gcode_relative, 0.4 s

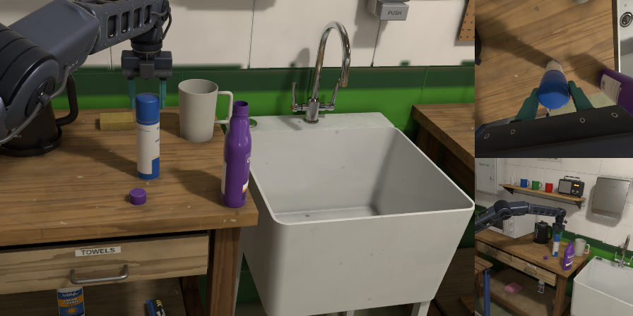R 686 689 200, 0 0 -100, 100 -9 0, 55. Camera 588 -515 743, 23 84 -49, 97 -22 7

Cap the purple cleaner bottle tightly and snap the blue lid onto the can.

G91 G1 X0.5 Y0.0 Z8.4 A-0.2 B-0.1 C0.3 S78.4
